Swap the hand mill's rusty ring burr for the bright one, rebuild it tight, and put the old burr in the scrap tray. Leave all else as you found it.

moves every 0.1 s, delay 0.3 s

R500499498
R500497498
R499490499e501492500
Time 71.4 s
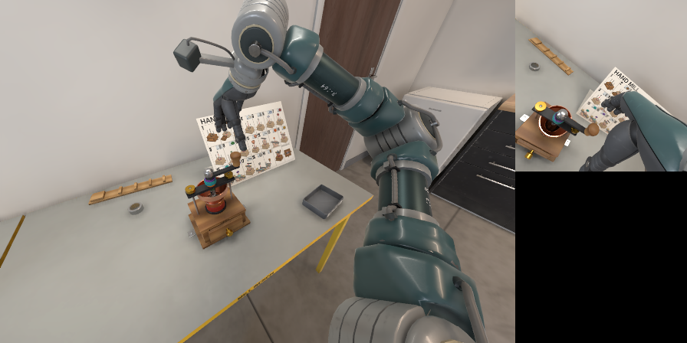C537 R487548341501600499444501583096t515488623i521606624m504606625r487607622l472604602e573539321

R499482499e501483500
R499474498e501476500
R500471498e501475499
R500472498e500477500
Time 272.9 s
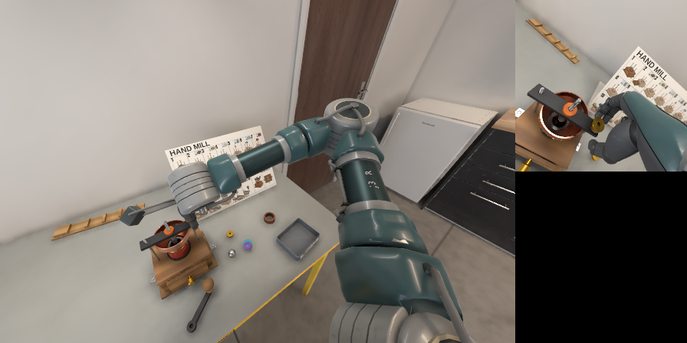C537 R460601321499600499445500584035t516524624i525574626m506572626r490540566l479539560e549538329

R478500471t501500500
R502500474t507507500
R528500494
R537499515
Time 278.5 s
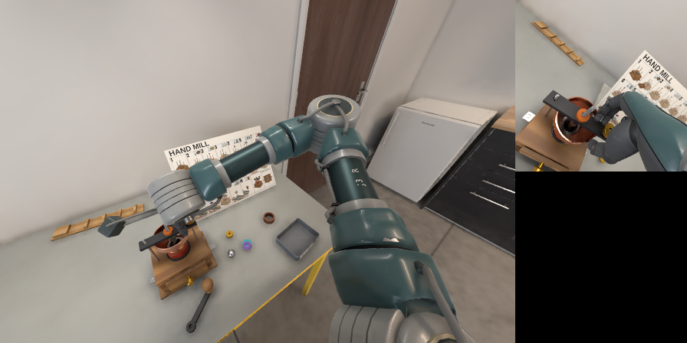C537 R453602315500600499445500584032t516524624i524570625m506572626r490540566l479539560e541537330

R500500523
R472499504m501500500
R461500483m501502500
R478500471
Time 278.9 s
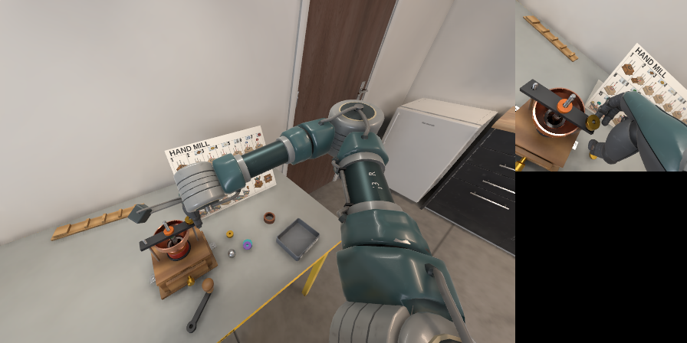C537 R461602322499600499445500584032t516524624i524572626m506569625r490540566l479539560e552539328

R502499473m500501500
R528500493
R537499515
R523500528
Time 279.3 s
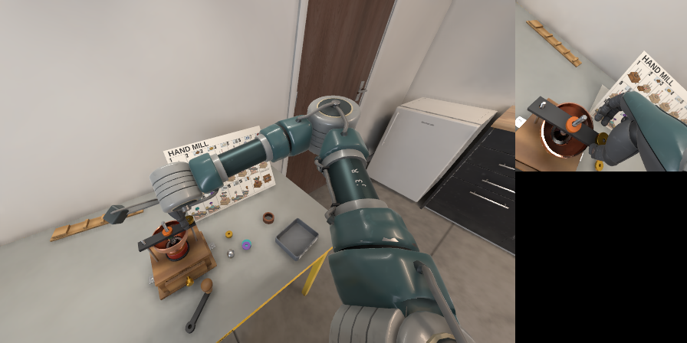C537 R450602321500600499445501583036t512519625i524570625m507570625r490540566l479539560e539537330

R499500524m499496499e506501499
R473500504
R462500482
R478500470
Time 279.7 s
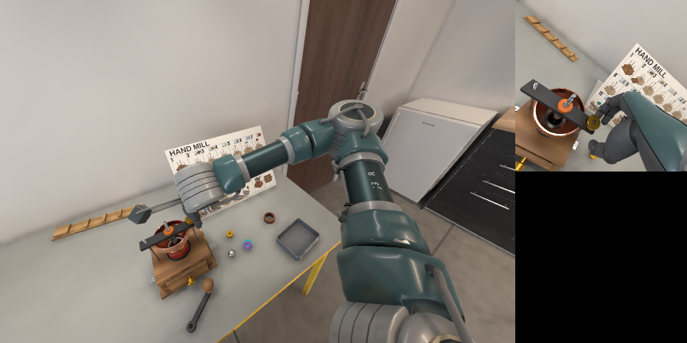C537 R460602322499600499445500584033t515523625i524572626m507571625r490540566l479539560e552539329

R501499473
R528499494
R537499514
R518500516
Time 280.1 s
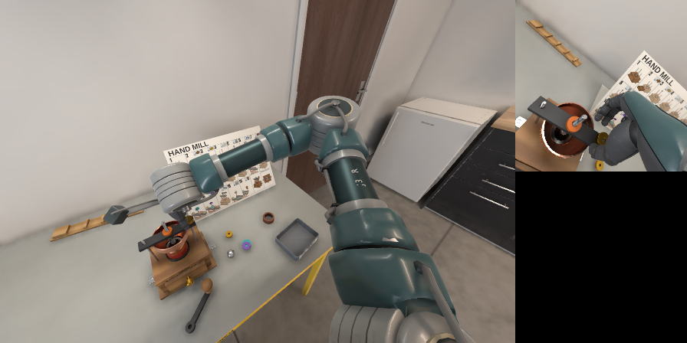C537 R450603319500600499445501584034t514521625i524570625m506570625r490540566l479539560e540537330

R493501505m500496499
R482500497i499495499e481495501
hold
hold
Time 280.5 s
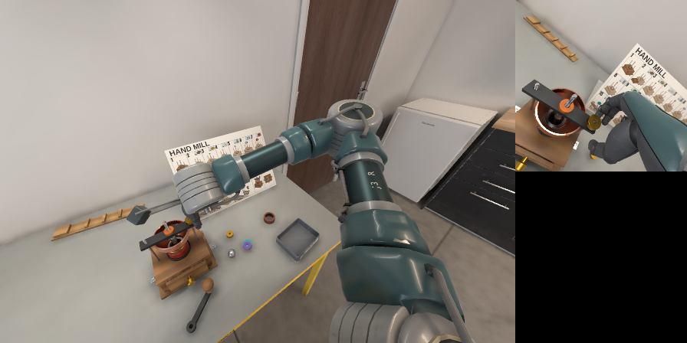C537 R460602321499600499445500584034t515523625i525574626m506571625r490540566l479539560e551539329

Ri500501500m500501500
hold
hold
hold
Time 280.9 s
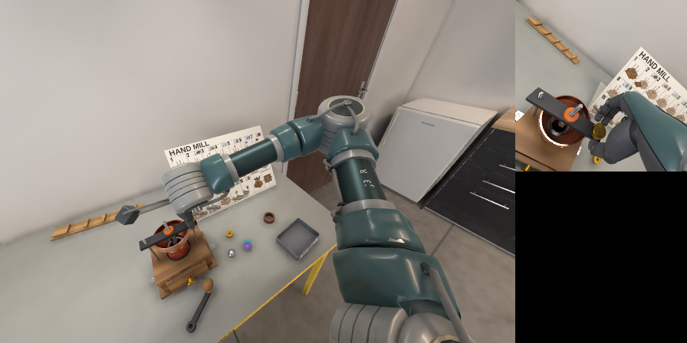C537 R456602320500600499445501584031t515524625i524569625m506570625r490540566l479539560e546537329

R498500499
hold
hold
hold
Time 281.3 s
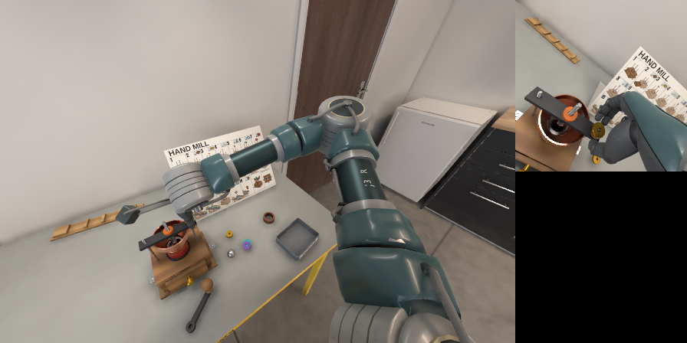C537 R455602321500600499445500584032t515524625i524570625m506571625r490540566l479539560e546537329

R501488499t500497500i500503500m500503500
R504478501
R514478508m500502500
R524490515
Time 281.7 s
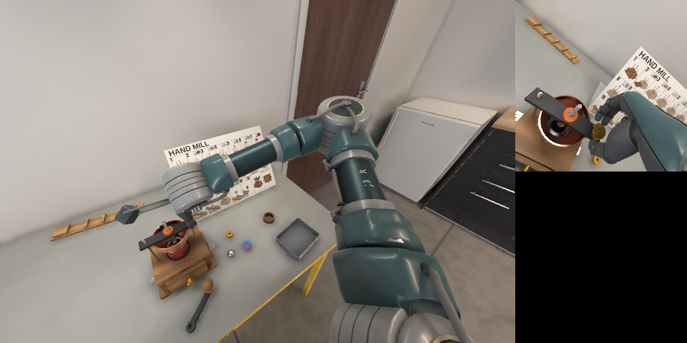C537 R455602321500600499445500584032t515524625i524570625m506571625r490540566l479539560e546537329

R527511517
R523530514
R518544511
R517549510e517524500
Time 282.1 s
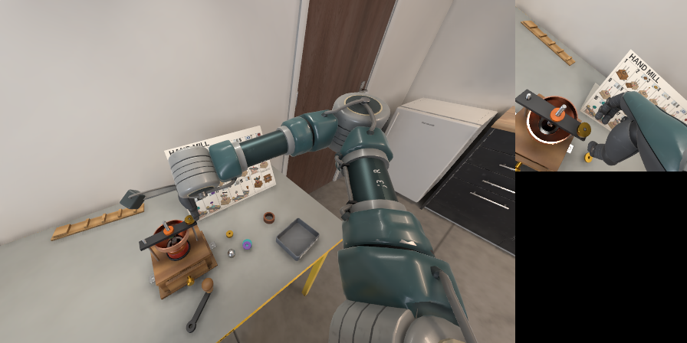C537 R460596324500600499445500584037t515521625i524573625m506573625r490540566l479539560e554536328

R517550510e515523499
R517549510
R516547509
R515543508
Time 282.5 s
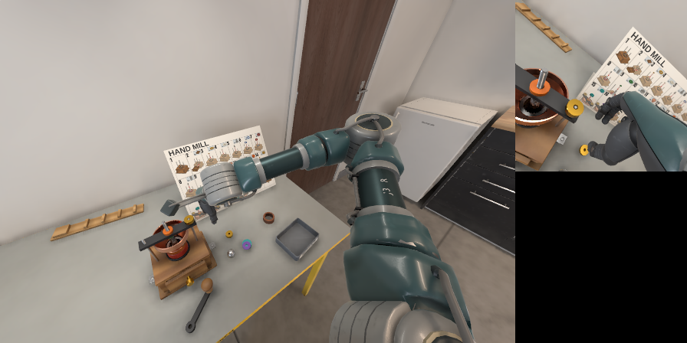C537 R469611330500600499445501584038t515521625i524573625m506573625r490540566l479539560e562545327

R511533506
R507523504
R503511502
hold
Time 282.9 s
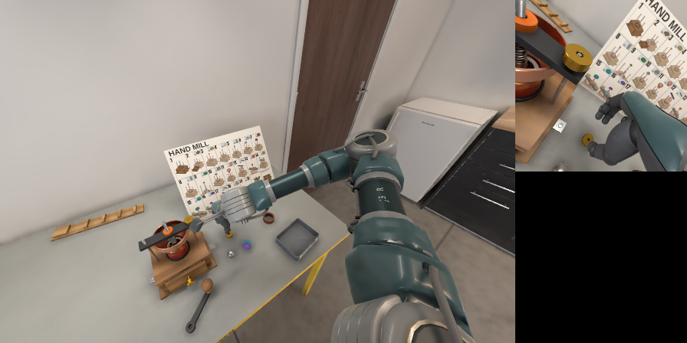C537 R474628333500600499445501584038t515521625i524573625m506573625r490540566l479539560e567555327

hold
hold
hold
R500499499
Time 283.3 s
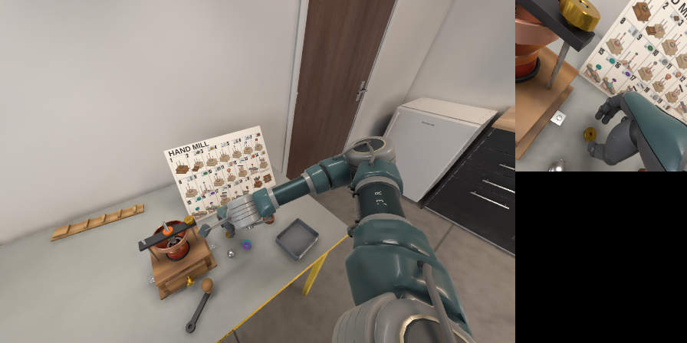C537 R477637335499600499445500584038t515521625i524573625m506573625r490540566l479539560e568558326

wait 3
R500508499
R500518499
R500522499500500499500
R500518499
R500510499e498503501
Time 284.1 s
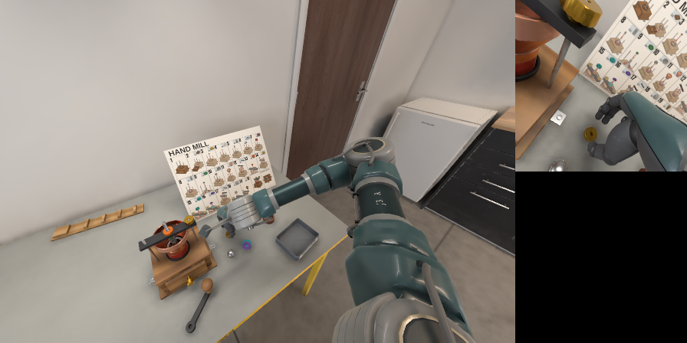C537 R477639335500600499445500584038t515521625i524573625m506573625r490540566l479539560e568558326

Re499498501
R500500499
hold
hold
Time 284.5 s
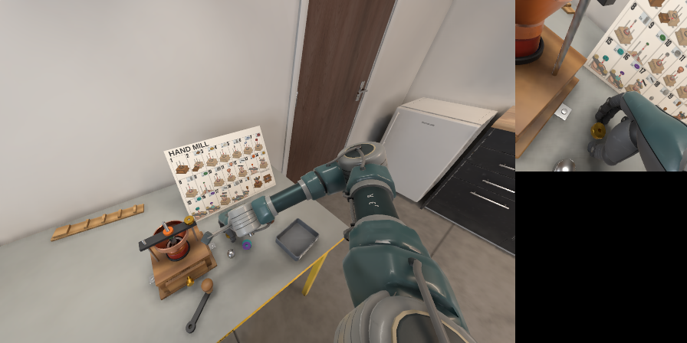C537 R478645335500600499445501584038t515521625i524573625m506573625r490540566l479539560e566562327

Rt500506500i500495500m500495500
Rt500512500i500490500m500489500
Ri500489500m500488500
Rt500504499i500499500m500499500
Rt500509497i499498499m500498498r500500499l500500498
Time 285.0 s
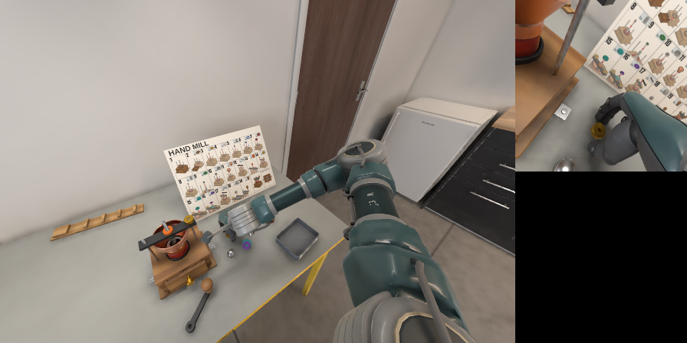C537 R477644335500600499445501584037t515521625i524572625m506572625r490540566l479539560e566560327

Rt501516495i499495498m500495497r500500497l500500497
Rt501516495i499492498m499492497l501500497
Rt501509498i499494499m500495499r500500497l501501497
R500493498r500500497
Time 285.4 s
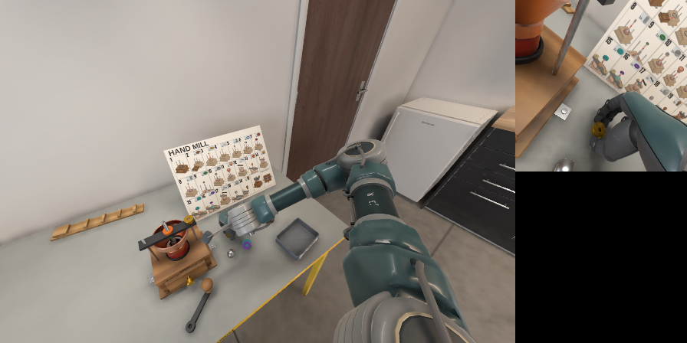C537 R478644335500600499445501584020t515530624i523566625m506565625r490540565l479539559e566560327

R500482498l500500498
R498468498r500500497l500500498
R495458496500498500500
R492451495500497500500r500501497l500501498
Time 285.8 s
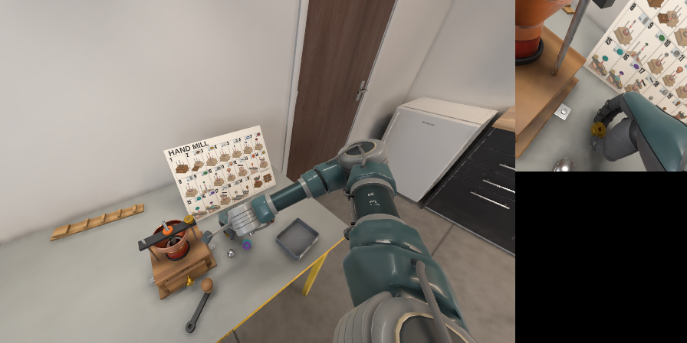C537 R478644335500600499445501584019t515530624i523565625m506564625r490540562l479540556e566560327

R491447494500496500500t501511497m499495498l500501498
R491446493500496500500t501513496i499493498m499494497r500501498e503476496
R491445492500496500500t501515495r500501498l500501499e502474495
R490446492500496500500l500501499
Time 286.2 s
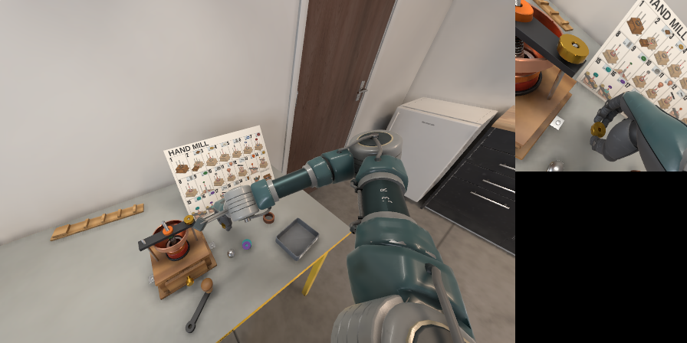C537 R476626334500600499443501582019t515530624i523565625m507564625r490541558l478540553e568553326

R489446492500495500500t501515496i499491498m500493498r500501499
R485448490500494500500i499491497r500502499
R479451485500492500500
R471460480500488500500e480478502
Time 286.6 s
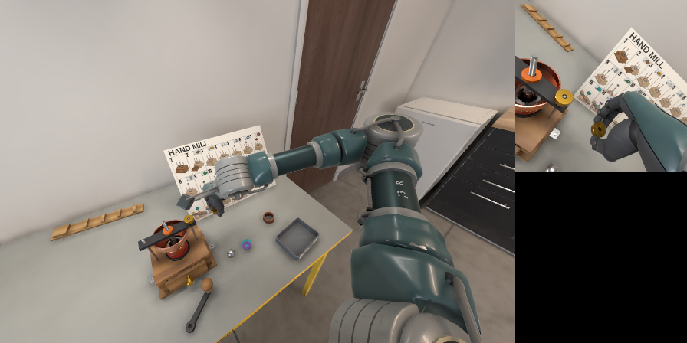C537 R472604332500600499438501579018t515531624i523565625m506564624r490542556l478542551e569543324

R463471474500484500500e472480504
R458484470500482500500e465483505
R455493468500481500500
R455501468500481500500t501513496i499493498m500495498
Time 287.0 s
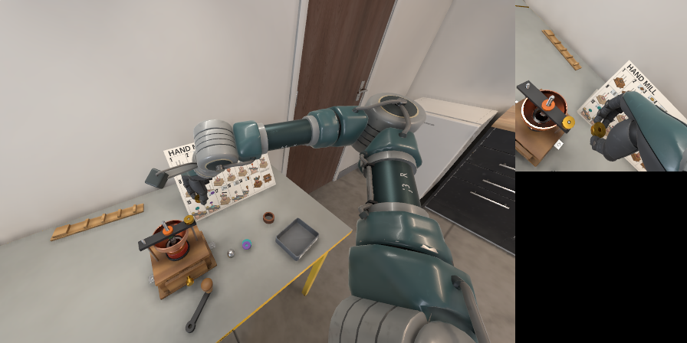C537 R462586326500600499428500570018t515530624i523564625m506563625r490543556l478542551e564535324

R455508469500481500500t501515496m500494498
R459516471500482501500t501516495i499492498
R465523475500485501500
R475525482500489501500m500493497
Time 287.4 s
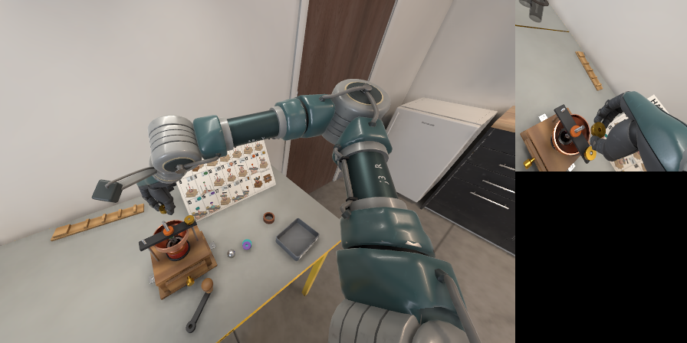C537 R447584315501600499414501551019t515530624i523564625m506563625r490543556l478542551e548529326

R486523489500494500500e485509503
R494516495500497500500
Rt500510497i500494498m500496498
hold
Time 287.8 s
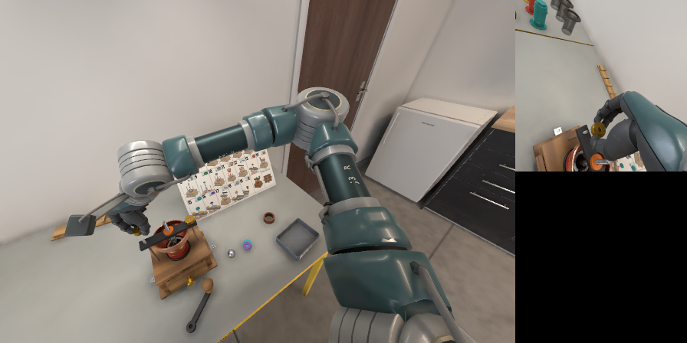C537 R432593305500600499405501530018t515531624i523565625m506564625r490543556l478542551e533533329

R500499498
hold
R500500498
R501504498
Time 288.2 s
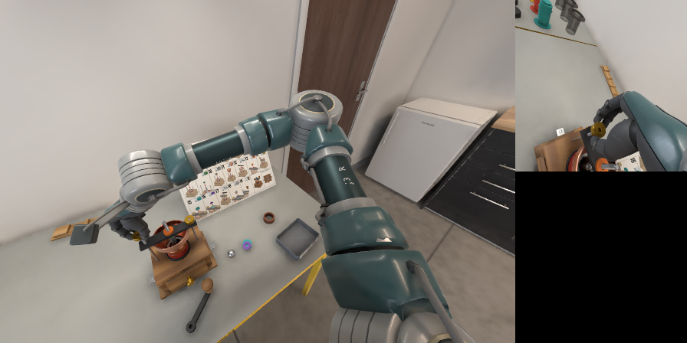C537 R431596305501600499404501529019t514530624i524564625m506564625r490543556l478542551e531534329

R501508498
R501511498
R500511498501502500500t502510498
R500508498501509500500
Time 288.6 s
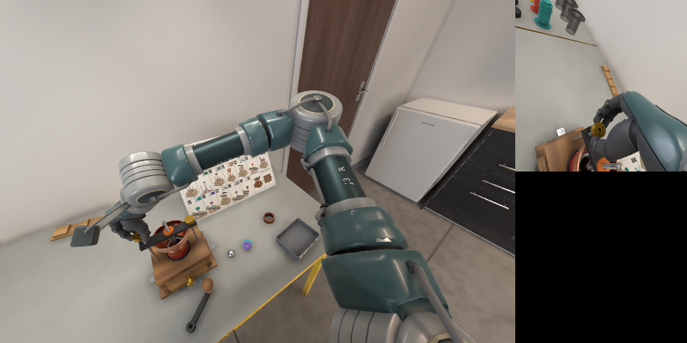C537 R431597304501600499404501529019t514530624i524564625m506564625r490543556l478542551e531535329

R500505498500518500500t502512497m500495499
R500502498500528500500t503514496i498493498m500494498
R499500497500533500500t503515496i498492498m500493498
R499499497501524501500m499492497
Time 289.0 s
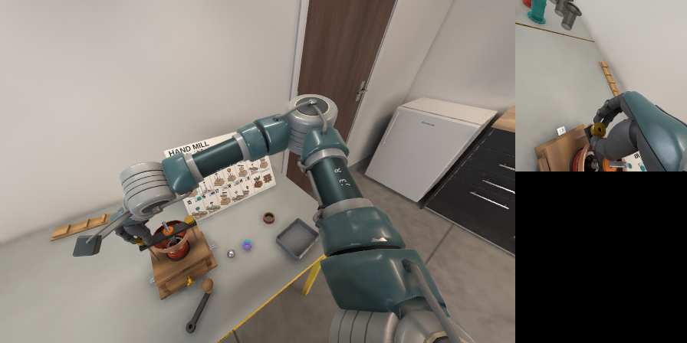C537 R432601304500600500407500537019t514530624i524564625m506564624r490543556l478542551e530536329

hold
R500499498500502500500
hold
hold
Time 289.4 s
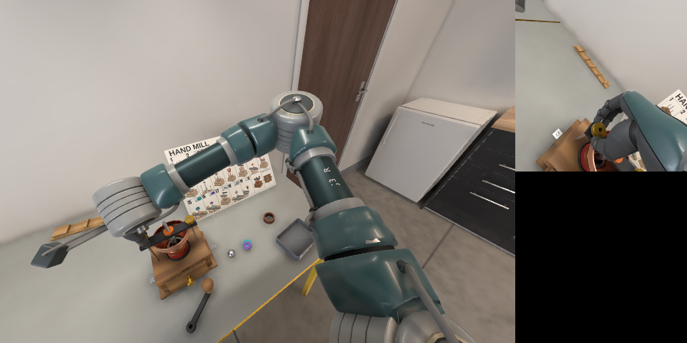C537 R432602304500600500425500567019t514531624i523564625m506564625r490543556l478542551e522535328

R499498498t502508498i499496499m500496499
R499498501t500501500i501500500m501500500
R501498512t500499500i500501500m500501500
R500498519t500499500i500502500m500502500
R488499504t500500499i500503500m499503500e492498498
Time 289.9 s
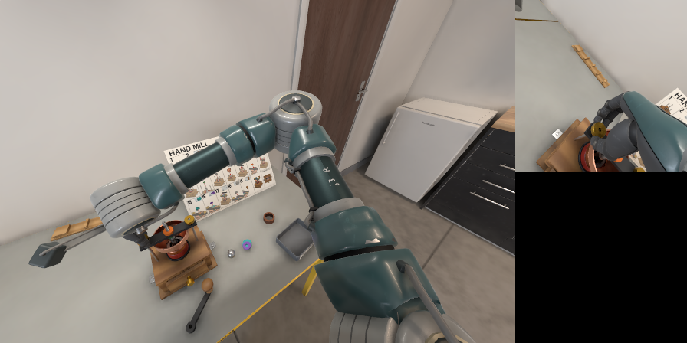C537 R431601304500600500426500567019t514530624i523565625m505564625r490543556l478542551e521534328

R477500479t500501499i500503500m500503500
R486500466t503498499i500504500m500504500r500498504l501498502
R506500473t509504499i500502500m501503500l501498503
R527500501t504501500r500498507l501498506
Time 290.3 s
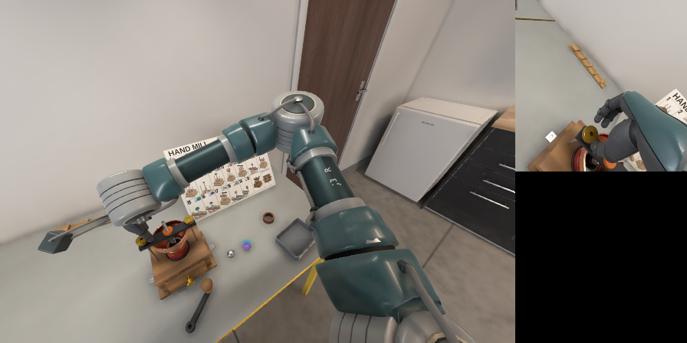C537 R429601307500600499426501567030t508522625i524567625m505567625r490543556l478542551e522535328

R532499525t501500500i500501500r500500504
R515500533r500500504l500499503
R493501523i499497500l500500502
R473500497r499500502l500500502
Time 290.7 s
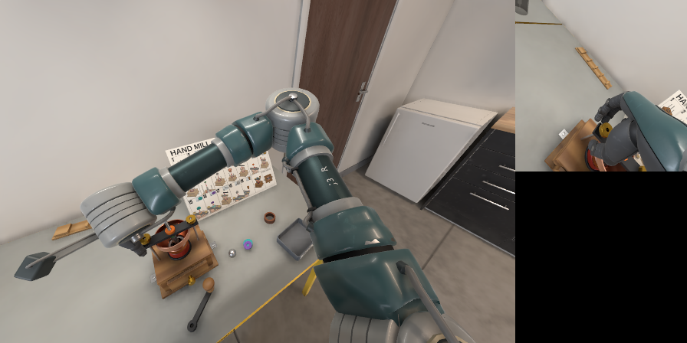C537 R433601303500600500425500567035t515523624i524570625m507576627r490541561l479539556e520533328

R468500473
R486500465r500499502e473494492
R508500474t507507500e496494497
R528500501t502503500e526498505
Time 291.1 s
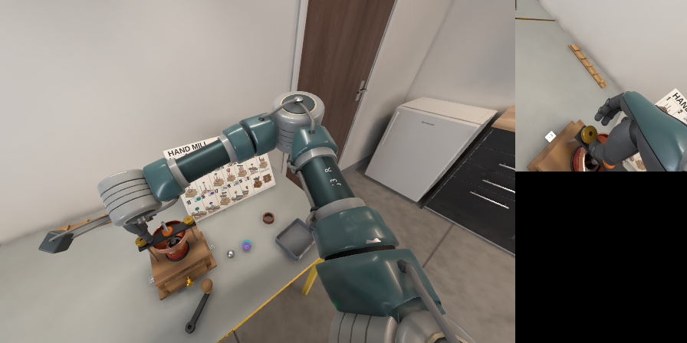C537 R429601307500600499426501567036t510520624i524570626m506570625r490541564l479539559e522535328

R532500525t500501500
R515501534
R493500524m499495499
R472499497m500499500
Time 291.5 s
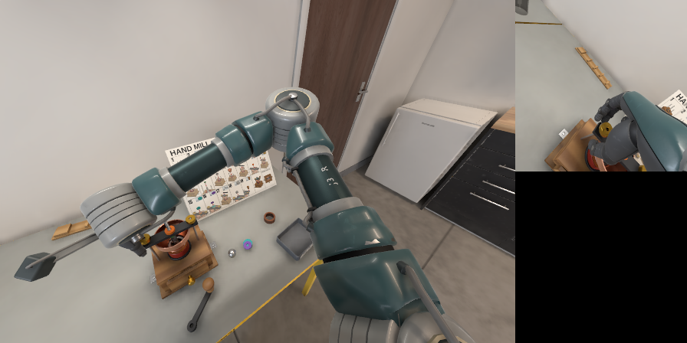C537 R433601302500600500425500567034t516524624i524570626m507576627r490540566l479539559e520533327

R467500473
R486500465
R508500474t508507500
R528500501t503503500
